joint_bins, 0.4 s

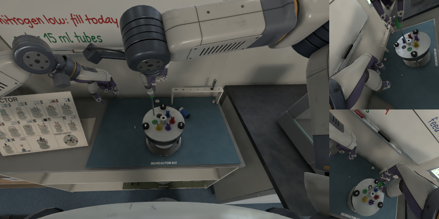R joints 116 14 -91 116 77 -92 101, 443 45 1158, 3 0 -100, 100 1 3, 7, tips 15 36 124, 25 57 126, 7 58 125, -10 43 56, -22 42 51. L joints 75 68 -61 121 92 -69 2, 473 216 1096, 0 0 -100, -65 76 0, 22, tips 15 -21 125, 15 -73 126, 6 -43 74, -10 -40 66, -21 -39 60. Torso joints 728. Base. Head 0 50. Camera 127 0 1435, 64 0 -77, 0 -100 0

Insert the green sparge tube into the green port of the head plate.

118 126 117 135 114 133 139 0 128 128 128 128 128 128 128 128 128 128 128 128 128 128 128 128 128 128 128 128 128 128 58 128 128 128 128 128 128 128 128 128 128 128 128 128 128 128 128 128 128 128 128 128
